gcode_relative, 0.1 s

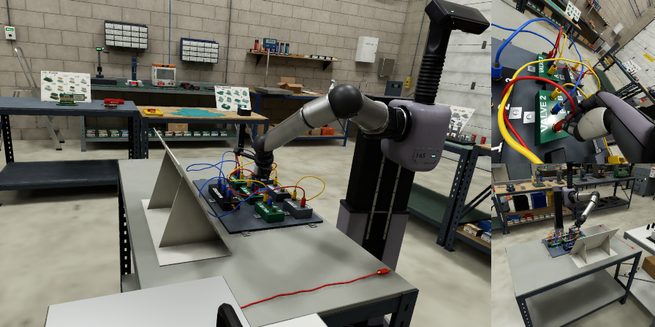R -30 -520 85, -9 -14 -99, -87 50 1, 0, tips 13 33 104, 14 46 105, 6 38 53, -8 35 47. Base. Camera 1104 -745 503, -95 15 -29, 13 99 8

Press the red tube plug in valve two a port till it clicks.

G91 G1 X-1.0 Y-0.4 Z1.3
M100 (thumb) -0.2 -5.2 2.1
M100 (index) -0.8 6.0 3.0
M100 (middle) 0.0 0.0 2.1
M100 (ring) 0.8 -0.6 2.5
